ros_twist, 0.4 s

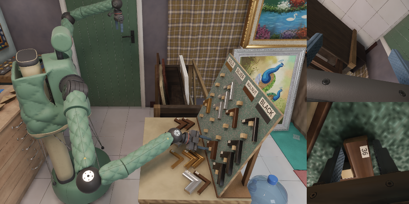R 674 -795 823, 83 -46 -31, 54 52 67, 48. L 609 376 1240, 0 0 -100, 0 100 0, 110. Base. Camera -27 -1444 1689, 40 75 -54, 88 -47 -1

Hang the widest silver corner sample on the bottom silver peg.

right_twist: {linear: {x: -0.110, y: 0.013, z: 0.011}, angular: {x: 0.26, y: 0.44, z: 0.00}}
right_gripper: {position: 0.048}
left_twist: {linear: {x: -0.001, y: 0.000, z: 0.000}, angular: {x: 0.00, y: 0.00, z: 0.00}}
left_gripper: {position: 0.110}
cmd_vel: {linear: {x: 0.000, y: 0.000}, angular: {z: 0.000}}
